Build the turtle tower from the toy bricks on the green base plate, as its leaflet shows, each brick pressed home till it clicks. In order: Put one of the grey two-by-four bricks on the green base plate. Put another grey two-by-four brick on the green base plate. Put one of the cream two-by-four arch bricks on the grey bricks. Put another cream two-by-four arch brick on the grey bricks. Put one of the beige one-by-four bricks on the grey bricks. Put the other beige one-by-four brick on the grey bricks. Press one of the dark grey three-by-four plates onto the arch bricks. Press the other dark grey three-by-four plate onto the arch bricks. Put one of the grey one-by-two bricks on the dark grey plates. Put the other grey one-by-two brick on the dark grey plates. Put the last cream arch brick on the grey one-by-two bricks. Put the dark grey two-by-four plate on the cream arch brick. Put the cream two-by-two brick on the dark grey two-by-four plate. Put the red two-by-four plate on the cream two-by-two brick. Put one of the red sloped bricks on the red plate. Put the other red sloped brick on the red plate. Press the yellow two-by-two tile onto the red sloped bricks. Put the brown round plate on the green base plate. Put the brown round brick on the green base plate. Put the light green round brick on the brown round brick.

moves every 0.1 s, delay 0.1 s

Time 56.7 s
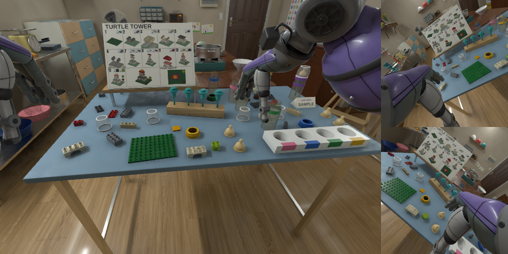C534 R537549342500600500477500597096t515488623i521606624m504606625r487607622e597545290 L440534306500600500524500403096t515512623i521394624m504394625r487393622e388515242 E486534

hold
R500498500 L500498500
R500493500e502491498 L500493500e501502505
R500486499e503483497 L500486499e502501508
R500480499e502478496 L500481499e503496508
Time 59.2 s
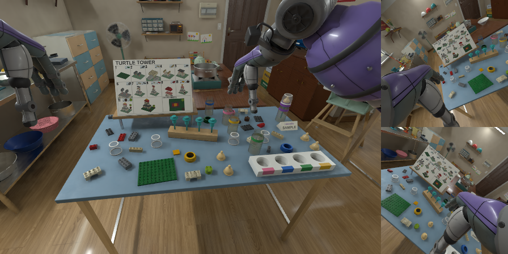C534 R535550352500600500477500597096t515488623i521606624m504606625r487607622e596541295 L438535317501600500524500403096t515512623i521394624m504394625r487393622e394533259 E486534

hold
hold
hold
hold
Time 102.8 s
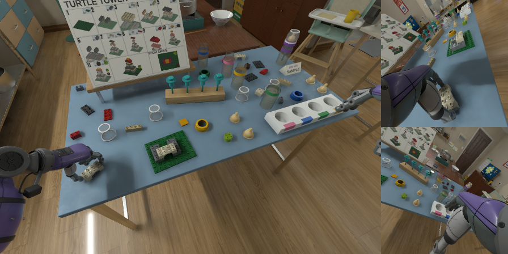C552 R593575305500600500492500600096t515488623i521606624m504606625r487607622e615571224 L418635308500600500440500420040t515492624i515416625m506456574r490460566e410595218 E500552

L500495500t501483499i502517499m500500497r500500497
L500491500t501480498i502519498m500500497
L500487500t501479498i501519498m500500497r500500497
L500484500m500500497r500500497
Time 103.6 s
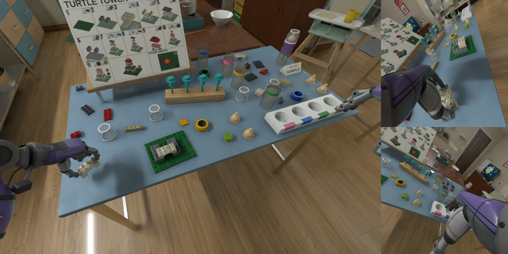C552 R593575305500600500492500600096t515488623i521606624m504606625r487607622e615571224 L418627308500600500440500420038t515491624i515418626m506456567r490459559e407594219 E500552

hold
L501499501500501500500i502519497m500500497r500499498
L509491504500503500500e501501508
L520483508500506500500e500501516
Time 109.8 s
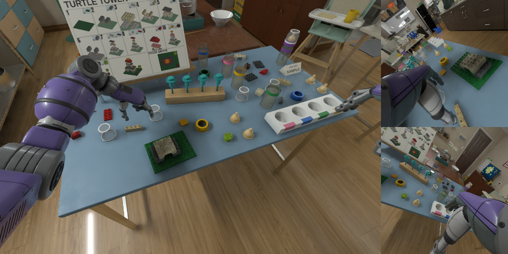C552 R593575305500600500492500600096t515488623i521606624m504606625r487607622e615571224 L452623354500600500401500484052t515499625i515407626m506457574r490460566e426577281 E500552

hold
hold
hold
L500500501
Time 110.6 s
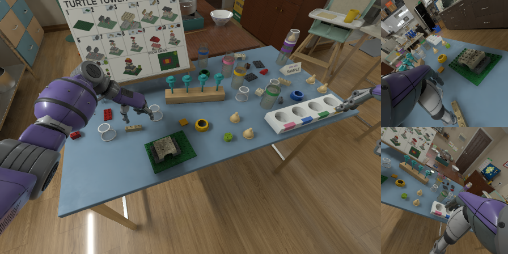C552 R593574305500600500492500600096t515488623i521606624m504606625r487607622e615571224 L452625354499600500401499483052t515499625i515407626m506456574r490460566e422574281 E500552

Le486488501
Le488488502
Le490489502
hold
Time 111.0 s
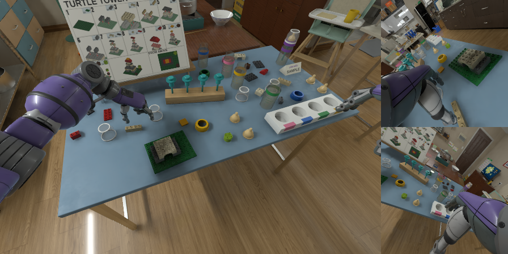C552 R593574305500600500492500600096t515488623i521606624m504606625r487607622e615571224 L452625354499600500401499483052t515499625i515407626m506456574r490460566e416569282 E500552

hold
hold
hold
L494507498
L486514497
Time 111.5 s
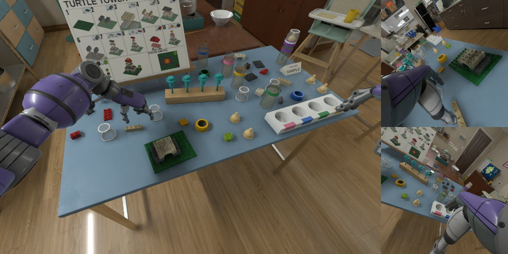C552 R593574305500600500492500600096t515488623i521606624m504606625r487607622e615571224 L451626354500600500401500483052t515499625i515407626m506456574r490460566e416569282 E500552

L480517496500501499500
L480516496t500498500i500502500
L487515497t500496500i500504500
L495512499t500496500i500504500
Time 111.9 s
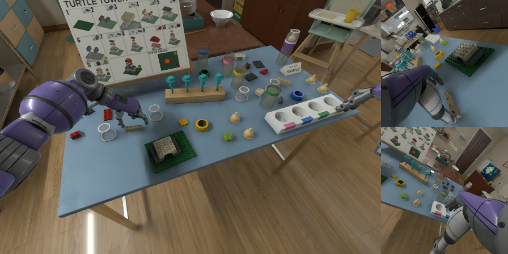C552 R593574304500600500492500600096t515488623i521606624m504606625r487607622e615571224 L444632352501600500401501484051t515498625i515408626m506456574r490460566e416570281 E500552

L500507500t500496500i500504500
L500503501t500496500i500504500
Lt500496500i500504500
Lt500496500i500504500
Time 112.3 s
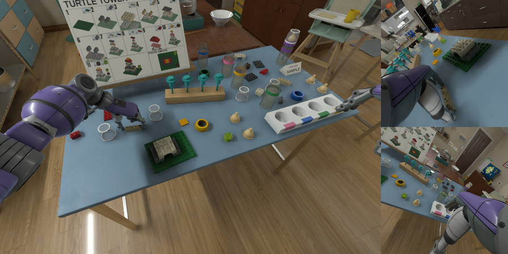C552 R593574305500600500492500600096t515488623i521606624m504606625r487607622e615571224 L444635352501600500401501484044t515493624i515413626m506456574r490460566e417571281 E500552

L501498500t500496500i500504500
L501495500i500505500
L501490500t500495500i500506500m500500499
L503486500t500488499i501513499m500500497r500500497
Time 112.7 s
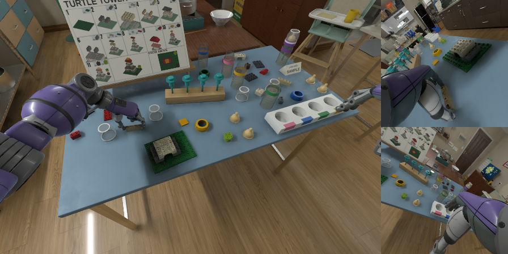C552 R593574304500600500492500600096t515488623i521606624m504606625r487607622e615571224 L444633352500600500401500484040t515492624i515416625m506456574r490460566e416570281 E500552

L511486502t501481498i502518498
L519488503m500500497r500500497
L520489504t501479498i502520498m500500497r500500497
L515489503t501480498m500500497
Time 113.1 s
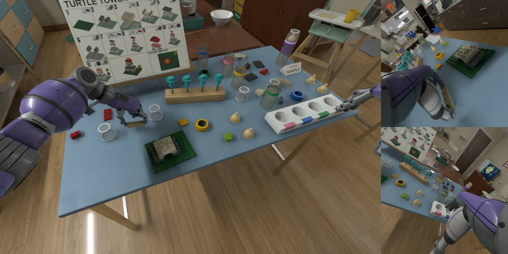C552 R593574304500600500492500600096t515488623i521606624m504606625r487607622e615571224 L450627353500600500401500484038t515490624i515417625m506456570r490460562e416570281 E500552

L508493501m500500497r500500497
L503497500m500500497r500499497
hold
Lt502480498m500500497r500499497
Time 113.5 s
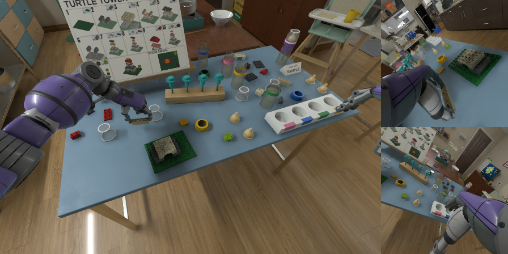C552 R593574305500600500492500600096t515488623i521606624m504606625r487607622e615571224 L453625354500600500401500484038t515490624i515417626m506456567r490459559e417569282 E500552

L501499499500498500500
L504495493500487500500m500500497r500499498e482503485
L506490487500475500500
L508488482500470500500
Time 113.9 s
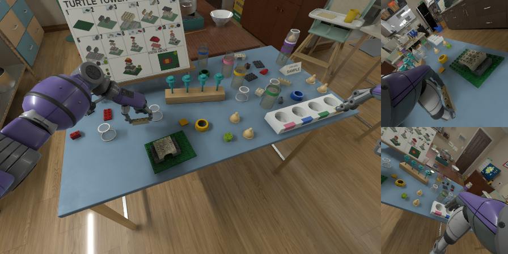C552 R593575305500600500492500600096t515488623i521606624m504606625r487607622e615571224 L453624352500600500404500472038t515490624i515417626m506456564r490458556e410571276 E500552

L509489481500469499500
L510489481500468499500
L510490481500469499500
L511492479500468499500
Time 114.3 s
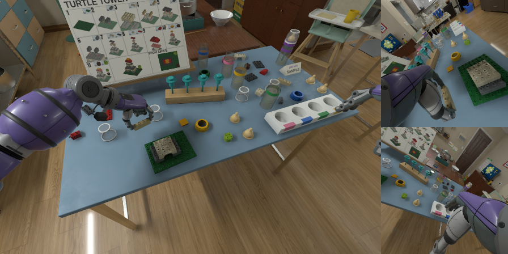C552 R593575305500600500492500600096t515488623i521606624m504606625r487607622e615571224 L457619344500600500426500433038t515490624i515417626m506456563r490458556e401573264 E500552

L511494479499469499500
L511495479499468499500
L511496481500468499500
L510497480500468500500
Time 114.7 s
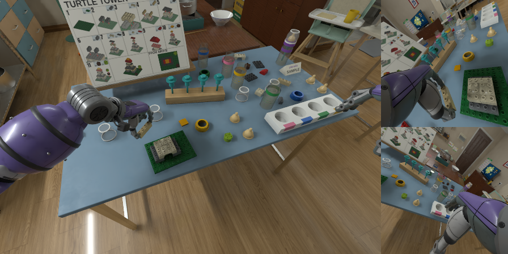C552 R593575305500600500492500600096t515488623i521606624m504606625r487607622e615571224 L462617336501600500463500407038t515490624i515417626m506456563r490458556e401578259 E500552

L511498479500468500500
L511499480500468500500
L511501480499468500500
L509506482499469501500
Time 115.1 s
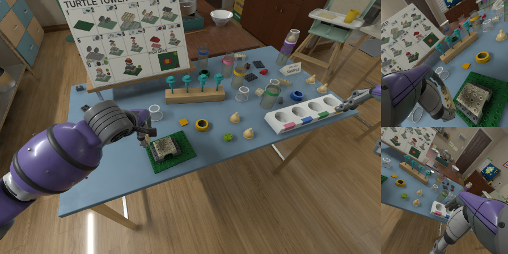C552 R593575305500600500492500600096t515488623i521606624m504606625r487607622e615571224 L466616327501600501509501400038t515490624i515417626m506456563r490458556e411588257 E500552

L507512486499471501500
L505516492499480501500
L502515497499491501500
L501511499
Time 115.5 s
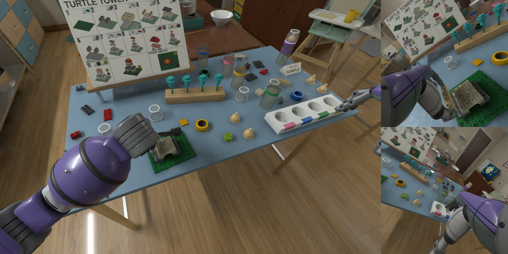C552 R593575305500600500492500600096t515488623i521606624m504606625r487607622e615571224 L468620322501600501543501410038t515490624i515417626m506456563r490458556e420594256 E500552

L500504500
hold
hold
L500506500
L500511499500501501500t503479498m500499500r500499500
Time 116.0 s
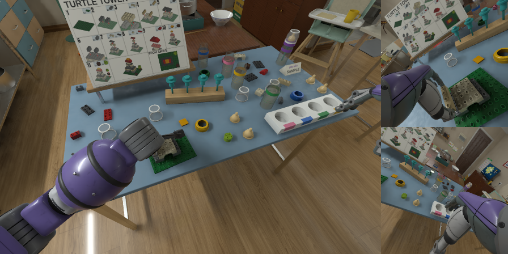C552 R593575305500600500492500600096t515488623i521606624m504606625r487607622e615571224 L468623322500600500543500410038t515490624i515417626m506456563r490458556e420594255 E500552

L500512499e497500497
L500509500e497500499
L501506500
L502504500
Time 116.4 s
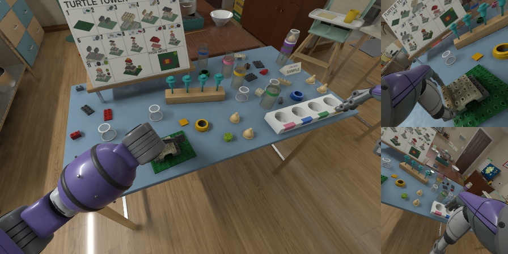C552 R593575304500600500492500600096t515488623i521606624m504606625r487607622e615571224 L468627322499600500542501409039t517490625i515417626m506455563r490457556e420594254 E500552

L502503501t500480497
L501503501
L500502500
hold
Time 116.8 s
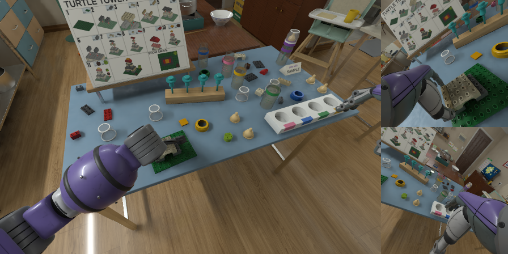C552 R593574305500600500492500600096t515488623i521606624m504606625r487607622e615571224 L469628322499600501542501409039t516490624i515417626m506455563r490457556e420595254 E500552

hold
L500504500
L500507499
L500509499
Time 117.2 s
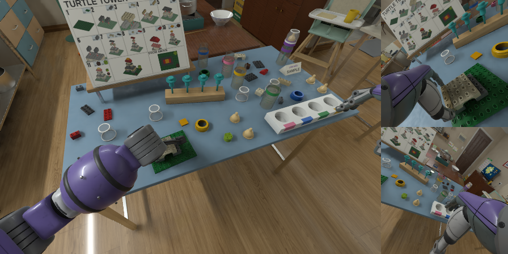C552 R593574305500600500492500600096t515488623i521606624m504606625r487607622e615571225 L469628322500600501542501409039t516490624i515417626m506455563r490457556e420595254 E500552

L500511498500500500500
hold
hold
L500504499
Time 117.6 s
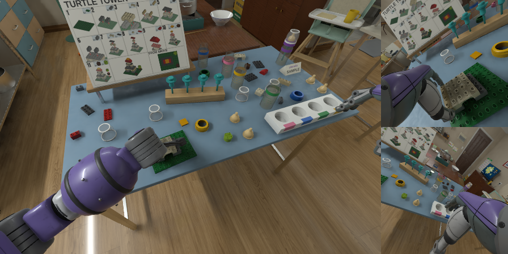C552 R593575305500600500492500600096t515488623i521606624m504606625r487607622e615571225 L469629322500600502542502409038t515490624i515417625m506455563r490457556e420595254 E500552

L499501500
L499501500
hold
hold
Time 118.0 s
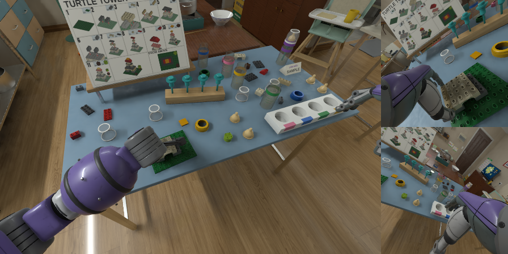C552 R593574305500600500492500600096t515488623i521606624m504606625r487607622e615571224 L469629322500600501542501409039t516490624i515417626m506455563r490457556e420595254 E500552

Rm500499500
Ri498500500m500485500r500492501
Ri496500500m500453485r500462496
Ri495500500m501444465r502437471
Rm502456453r502445450
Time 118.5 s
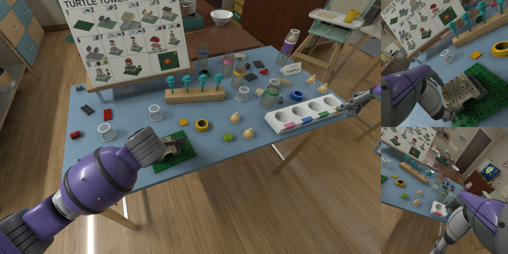C552 R593574305500600500492500600081t515488623i517606624m504562612r487568617e615571224 L469629322500600501542501409039t516490624i515417626m506455563r490457556e420595254 E500552

Ri498500500m502481463r503471453
Rr501494471
Rr500500490
Rr500501495
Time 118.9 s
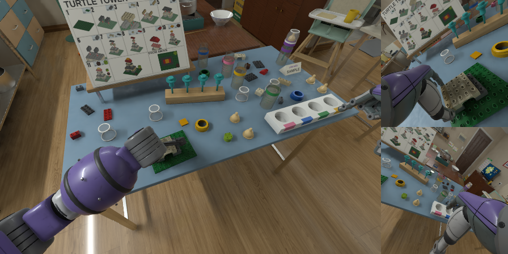C552 R593574305500600500492500600072t515488623i516605624m506544575r490540568e615571224 L469629322500600501542501409039t516490624i515417626m506455563r490457556e420595254 E500552

R503498500t500505501i500496501 L500501500t500490499i500510499
R508493499r500500499 Lt501500500i500501500
R512489499500499500500t500505501i500496501 L500500500t500501500i500499500
R515486498t500505501i500494501m500500499 Lt500501500i500498500
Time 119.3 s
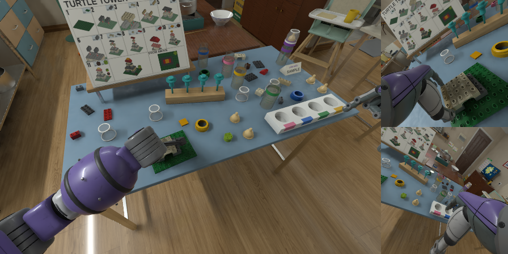C552 R597571304500600500491500600064t515493624i516601625m506544575r490540566e616570225 L469629322500600501542501409041t516492624i515415625m506455563r490457556e420595254 E500552

R512488498t500502500i500498500 L499494500t500502500i500498500
L499484500t500503500i500498500
R501499500i499502500 L490477502500507500500t500507500i500494500m500501504r500502504
L474476504500518500500t499505500i500495500m500502507r500501505e460477498
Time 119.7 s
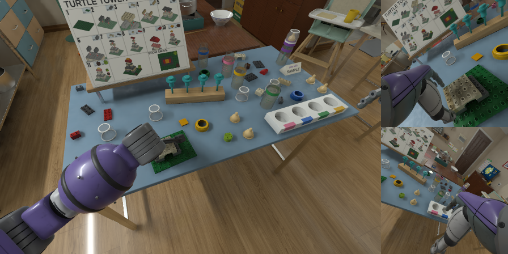C552 R599569304500600500491500600062t515495624i516599625m506544574r490540566e616568225 L467623322500600501539501408046t516495624i515412626m506455564r490457557e418593255 E500552

L460478505499526500500m500502508r500501505
Ri500499500 L454480505499529500500m500500506r500501505
L452481506499530500500m500499504r500501505
L453481506500530499500m500499503r500501504
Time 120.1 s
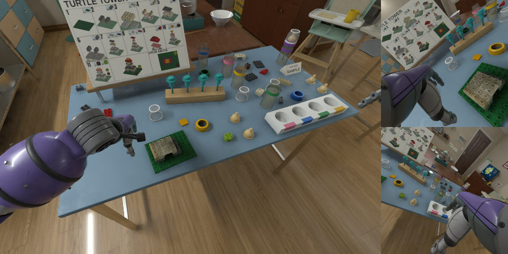C552 R599569304500600500491500600062t515495624i515599625m506544574r490540566e617568225 L450615324499600500500500400050t515498624i515409625m506457572r490459564e395577249 E500552

L456482506500527499500
L461484505500524499500
L474490504500516499500
L488495502
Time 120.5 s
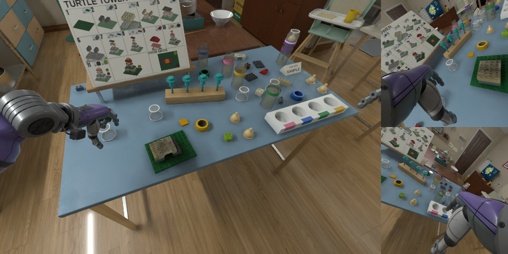C552 R599569304500600500491500600062t515495624i515599625m506544574r490540566e617568225 L434608326500600500467500406050t515498624i515409625m506456574r490460566e382559243 E500552

hold
L500500500500500500500
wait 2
B500499501
B501496505
B503492510
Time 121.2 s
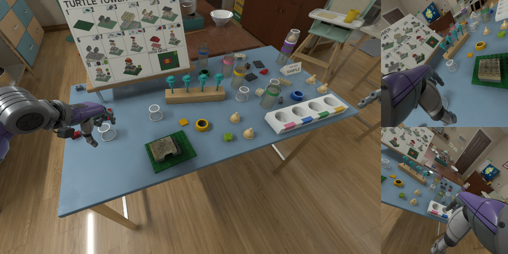C552 R599569304500600500491500600062t515495624i515599625m506544574r490540566e617568225 L434608327500600500466500406050t515498624i515409625m506456574r490460566e382559243 E500552

B505488516
B507484522
B508480527
B509476532
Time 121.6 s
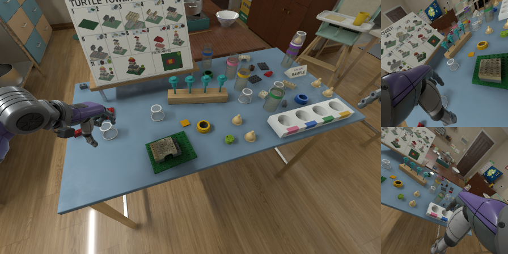C552 R599569304500600500491500600062t515495624i515599625m506544574r490540566e618568227 L434608327500600500466500406050t515498624i515409625m506456574r490460566e383559242 E500552

B511473536
B512471539
B514468544
B514466546
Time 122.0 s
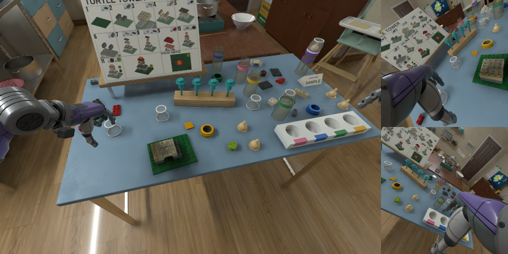C552 R599569304500600500491500600062t515495624i515599625m506544574r490540566e618568227 L433608327500600500466500406050t515498624i515409625m506456574r490460566e383559241 E500552

B516463549
B516463549
B517462552
B517461554
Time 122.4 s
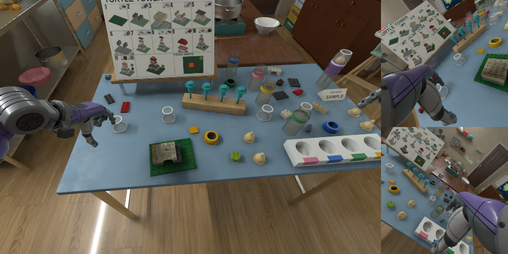C552 R599569304500600500491500600062t515495624i515599625m506544574r490540566e618568228 L433608327500600500466501406050t515498624i515409625m506456574r490460566e383559241 E500552

B517461553
B516462551
B516462551
B515464549
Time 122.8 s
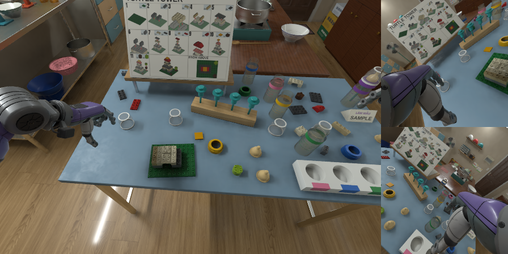C552 R599569304500600500491500600062t515495624i515599625m506544574r490540566e618568228 L433608327500600500466501406050t515498624i515409625m506456574r490460566e383559241 E500552

B515466547
B514468544
B512471540
B511473536
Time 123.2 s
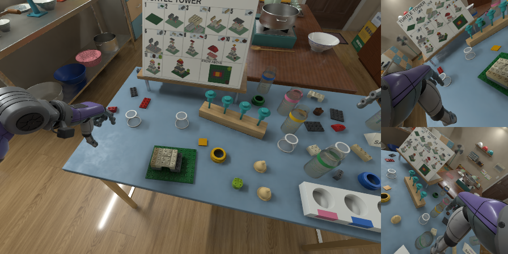C552 R599569304500600500491500600062t515495624i515599625m506544574r490540566e618568227 L433608327500600500466500406050t515498624i515409625m506456574r490460566e383559241 E500552

B509477531
B508480527
B507484521
B505487517
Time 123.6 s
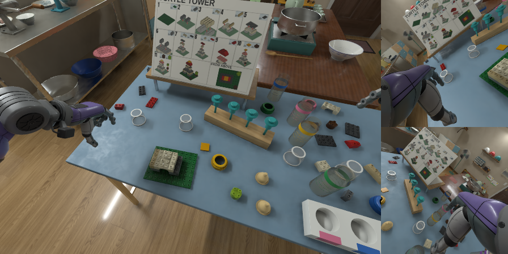C552 R599569304500600500491500600062t515495624i515599625m506544574r490540566e616568225 L433608327500600500466500406050t515498624i515409625m506456574r490460566e381559242 E500552

B503492511
B501496506
hold
hold
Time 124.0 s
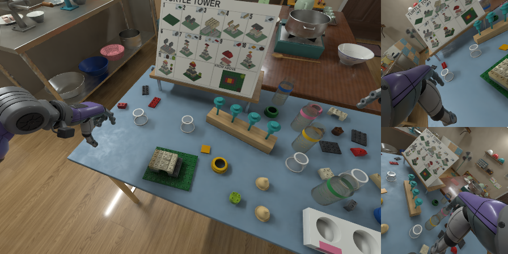C552 R599569304500600500491500600062t515495624i515599625m506544574r490540566e616568225 L433608327500600500466500406050t515498624i515409625m506456574r490460566e381559242 E500552

hold
hold
R510511498t500505500i500496500
R521523497500499500500t500506500i500495500
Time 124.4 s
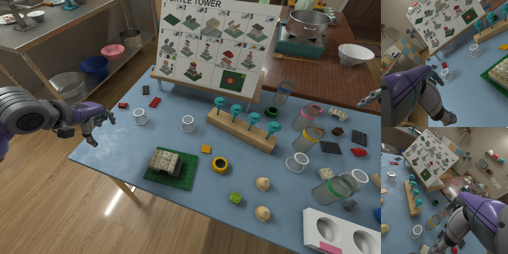C552 R600570303500600500491500600060t515496624i515598625m506544574r490540566e616569224 L433608327500600500466500406050t515498624i515409625m506456574r490460566e382559242 E500552

R533535495500498500500i500495500
R540541494500498500500t500504500i500497500
R545547493500498500500t499500500
R545547493500498499500
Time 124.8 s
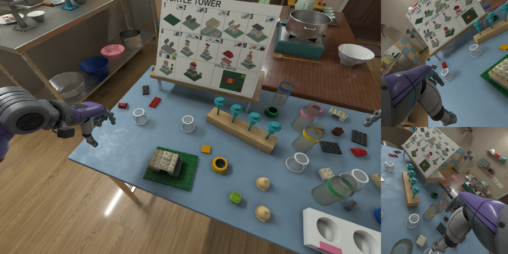C552 R616587301499600500488500599052t515502624i515593625m506544574r490540566e610578216 L433608327500600500466500406050t515498624i515409625m506456574r490460566e382559242 E500552

R544546494500498499500t500499500
R546547494500498499500
R545546493500498499500
R545545493500498499500
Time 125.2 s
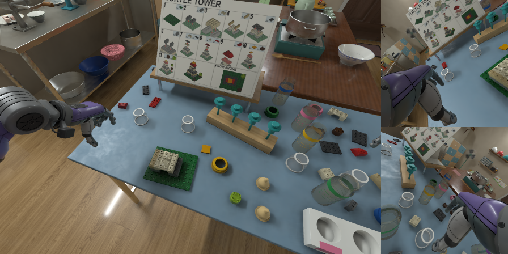C552 R638609297499600500485500599053t515500624i515593625m506544574r490540566e607580214 L433608327500600500466500406050t515498624i515409625m506456574r490460566e382559242 E500552

R543542494
R539537495500499499500
R530529496500499499500
R520518498501499499500
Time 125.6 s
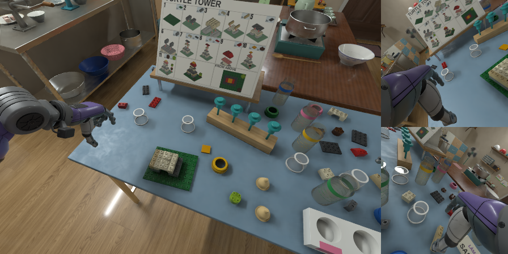C552 R651623295499600500483500599053t515500624i515593625m506544574r490540566e609579219 L433608327500600500466500406050t515498624i515409625m506456574r490460566e382559242 E500552

R510508500
hold
hold
hold
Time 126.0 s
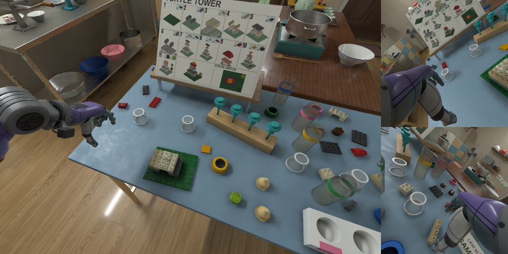C552 R654625295500600500482500598053t515500624i515593625m506544574r490540566e610579220 L433608327500600500466500406050t515498624i515409625m506456574r490460566e382559242 E500552

R501507499499499500500
R502514498
R502518498
R500517499t500504500i500498500
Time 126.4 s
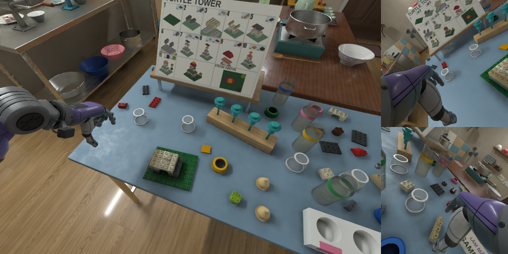C552 R654631294500600499482500598053t515500624i515593625m506544574r490540566e609579221 L433608327500600500466500406050t515498624i515409625m506456574r490460566e382559242 E500552

R500514500t500506500i500495500
R500510500t500506500
Rt500506500i500495500
R500502500t500505500i500495500
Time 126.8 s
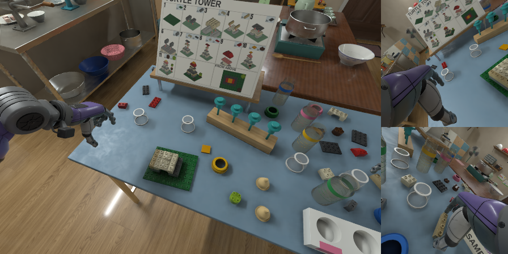C552 R654634294500600499482501598044t515507624i515588625m506544574r490540566e608580222 L433608327500600500466500406050t515498624i515409625m506456574r490460566e382559242 E500552

Rt500505500i500495500
Rt500505500i500495500
R500498500r500500499
R500495500t500511500i501489500m500500498r500500497
R500491500t501518498i502482498m500500497
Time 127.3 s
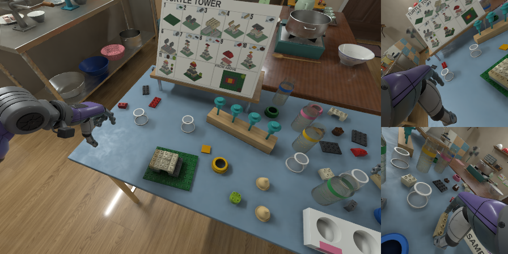C552 R654633294500600500482500598040t515510624i515584625m506544574r490540565e608580222 L433608327500600500466500406050t515498624i515409625m506456574r490460566e382559242 E500552

R500487500t501519498i501481498m500500497r500500497
R500484500t501520498i501481498m500500497r500500497
R500484500500499500500i501481498m500500497
R500490500m500500497r500500497
